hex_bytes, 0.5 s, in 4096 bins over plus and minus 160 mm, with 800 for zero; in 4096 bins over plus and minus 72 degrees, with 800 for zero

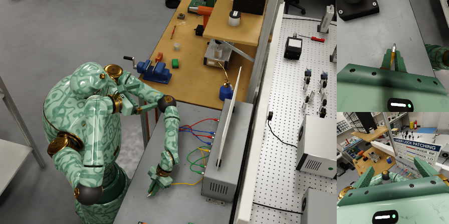R -101 909 900, 76 29 58, 58 8 -81, 110. L -98 1431 775, -42 83 -35, -65 -1 76, 12. Base. Camera 1475, -1 75 67, 100 1 0

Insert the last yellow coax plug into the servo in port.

80080080080080080000072B8776139C680C53AFFF800800800
